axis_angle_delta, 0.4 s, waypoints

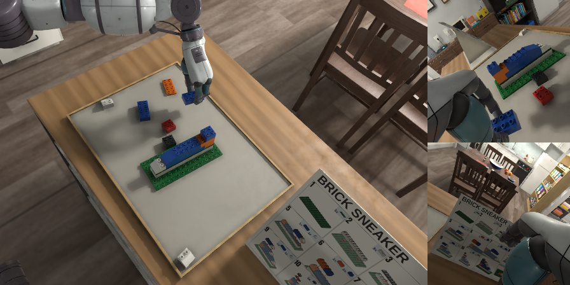R 672 -452 365, 0 0 -100, 100 0 0, 119, tips 21 -14 152, 30 130 154, 6 130 155. L 890 178 75, 0 -3 -100, 7 100 -3, 12, tips 21 -35 153, 25 -80 155, 9 -55 83. Base. Camera 505 -319 848, 37 36 -85, 82 -56 12

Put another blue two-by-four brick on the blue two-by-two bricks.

right position: -0.1 0.0 0.0; thumb: 0.0 0.0 0.0
left position: -6.3 -9.1 4.9; rotation: -0.10 0.11 0.99 3.5; gripper: 0.0; thumb: 0.4 -2.6 -0.8; index: 0.3 2.5 -0.9; middle: 0.0 -0.1 -0.4
